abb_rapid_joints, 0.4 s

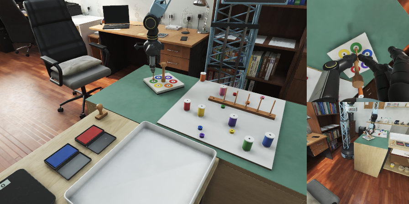R joints 23 67 -30 100 52 30 83, 486 -468 895, -9 -2 -100, -97 -21 9, 0, tips 0 -14 175, 30 94 176, 0 9 178, -30 94 176. Torso joints 757. Base. Camera 1555 -166 1390, -80 -23 -56, -26 96 -2
MoveAbsJ [23.0,67.3,-29.7,100.0,52.1,30.0,82.8], vmax, fine, tool0;
g_MoveTo 0.0;
Set_thumb [0.0,-13.8,175.3];
Set_index [30.3,94.1,175.8];
Set_middle [0.0,9.0,177.7];
Set_ring [-30.3,93.9,176.0];
Set_torso [757.2];
Set_base [0.0,0.0,0.0];

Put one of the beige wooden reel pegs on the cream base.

MoveAbsJ [22.8,68.0,-29.5,99.9,52.4,29.0,83.0], vmax, fine, tool0;
Set_thumb [0.0,-2.8,170.4];
Set_middle [0.0,-9.2,168.4];
